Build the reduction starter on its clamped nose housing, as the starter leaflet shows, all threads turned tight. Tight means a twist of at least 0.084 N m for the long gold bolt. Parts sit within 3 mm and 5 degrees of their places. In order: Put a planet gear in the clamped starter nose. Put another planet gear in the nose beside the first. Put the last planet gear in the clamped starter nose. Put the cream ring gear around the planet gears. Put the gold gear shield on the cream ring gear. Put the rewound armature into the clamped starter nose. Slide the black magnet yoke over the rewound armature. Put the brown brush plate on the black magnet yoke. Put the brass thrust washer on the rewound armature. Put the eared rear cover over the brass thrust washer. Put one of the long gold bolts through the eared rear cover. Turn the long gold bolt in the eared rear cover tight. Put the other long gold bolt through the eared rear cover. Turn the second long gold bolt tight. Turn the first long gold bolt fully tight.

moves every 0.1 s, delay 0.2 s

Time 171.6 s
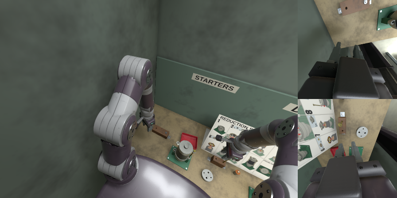C549 R608685304499600500469500405026e588565278 L497678348500600500558500419042e489555327

R520511497500487499500
R515508498500490499500
R509505499500493499500
R506503499500495499500
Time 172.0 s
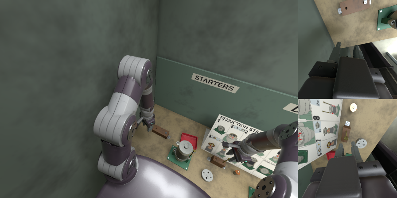C549 R618691302499600500492500400026e595571279 L497678348500600500558500419042e489555327

hold
R501500499
hold
hold
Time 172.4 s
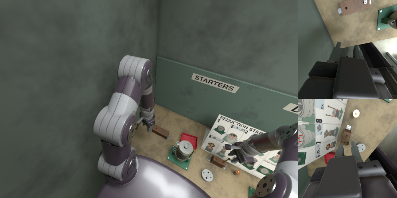C549 R621692302500600500500500400026e598573279 L497678348500600500558500419042e489555327

R499500499501494500500
R498501499500488500500
R498502500500484500500
R498502500500483500500
R499502500500482500500
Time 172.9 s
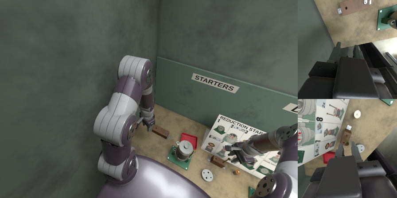C549 R621693302500600500508500400026e598574279 L497678348500600500558500419042e489555327

R499503500500482500500
R499503500500482500500
R498502499500482500500
R498502499500481499500
